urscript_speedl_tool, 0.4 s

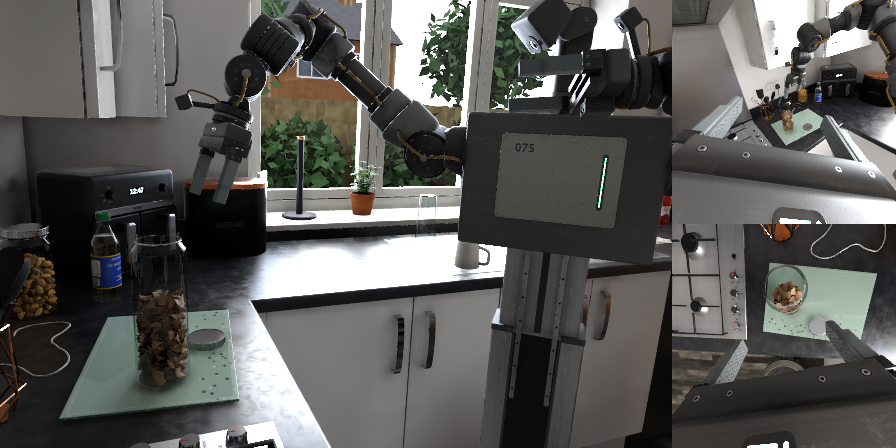R -222 127 855, -28 94 -20, -57 1 82, 110. L 260 -56 712, -97 7 23, 24 35 91, 110. Camera 473, 1 20 98, 100 -4 0

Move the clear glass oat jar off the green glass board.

speedl(in_tool([0.084, 0.010, 0.070, -0.06, 0.01, 0.16]), a=5) # right
rq_move(0) # right
speedl(in_tool([0.000, 0.000, 0.000, 0.00, 0.00, 0.00]), a=5) # left
rq_move(0) # left
